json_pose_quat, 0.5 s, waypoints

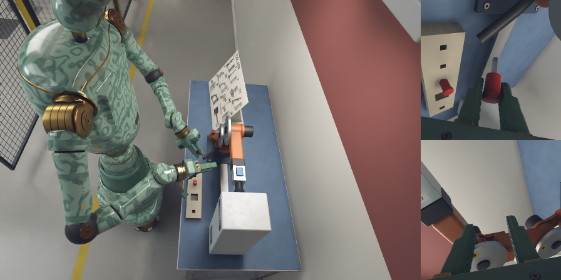R 473 -211 274, 91 34 -23, -30 16 -94, 40. L 430 -72 137, 62 -43 -66, 76 9 65, 20. Base. Camera 388 -676 1147, 8 56 -82, 100 0 9
{"right": {"position": [0.473, -0.211, 0.274], "rotation": [0.552, -0.583, 0.525, -0.284], "gripper": 0.040}, "left": {"position": [0.430, -0.072, 0.137], "rotation": [0.401, 0.669, 0.620, 0.089], "gripper": 0.020}, "base": [0.000, 0.000, 0.000]}

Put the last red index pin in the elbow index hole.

{"right": {"position": [0.446, -0.201, 0.189], "rotation": [0.449, -0.506, 0.729, -0.104]}, "left": {"position": [0.437, -0.021, 0.161], "rotation": [0.465, 0.739, 0.403, 0.275], "gripper": 0.000}}
